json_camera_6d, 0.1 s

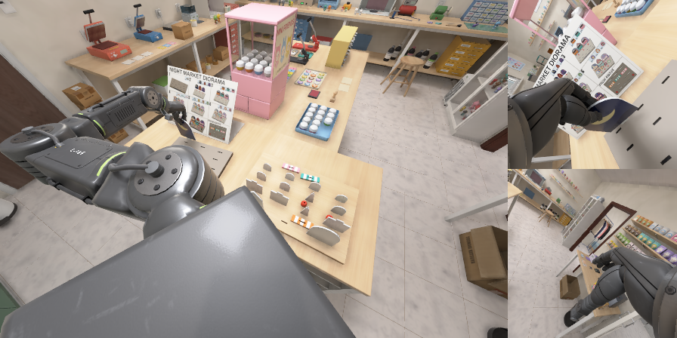R 550 203 51, 32 38 87, 77 -63 -1, 81, tips 13 -10 103, 18 89 104, 3 90 105, -11 90 102, -24 88 86. L -313 -206 736, -11 49 86, -48 73 -48, 0, tips 14 -32 105, 21 -44 106, 6 -44 106, -8 -35 50, -18 -34 45. Base. Head 57 54. Camera 1474, 0 -59 -80
{"right": {"position": [0.550, 0.203, 0.051], "rotation": [-0.543, -0.675, 0.499, 0.775, -0.632, -0.012], "gripper": 0.081, "thumb": [0.013, -0.010, 0.103], "index": [0.018, 0.089, 0.104], "middle": [0.003, 0.090, 0.105], "ring": [-0.011, 0.090, 0.102], "little": [-0.024, 0.088, 0.086]}, "left": {"position": [-0.313, -0.206, 0.736], "rotation": [0.870, 0.468, -0.156, -0.481, 0.734, -0.479], "gripper": 0.000, "thumb": [0.014, -0.032, 0.105], "index": [0.021, -0.044, 0.106], "middle": [0.006, -0.044, 0.106], "ring": [-0.008, -0.035, 0.050], "little": [-0.018, -0.034, 0.045]}, "base": [0.000, 0.000, 0.000], "head": [0.994, 0.935]}

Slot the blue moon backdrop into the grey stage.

{"right": {"position": [0.550, 0.203, 0.051], "rotation": [-0.543, -0.676, 0.498, 0.775, -0.631, -0.012], "gripper": 0.081, "thumb": [0.013, -0.010, 0.103], "index": [0.018, 0.089, 0.104], "middle": [0.003, 0.090, 0.105], "ring": [-0.011, 0.090, 0.102], "little": [-0.024, 0.088, 0.086]}, "left": {"position": [-0.354, -0.219, 0.781], "rotation": [0.937, 0.348, -0.039, -0.317, 0.797, -0.514], "gripper": 0.000, "thumb": [0.015, -0.042, 0.102], "index": [0.019, -0.039, 0.104], "middle": [0.005, -0.040, 0.103], "ring": [-0.008, -0.035, 0.050], "little": [-0.018, -0.034, 0.045]}, "base": [0.000, 0.000, 0.000], "head": [0.991, 0.935]}
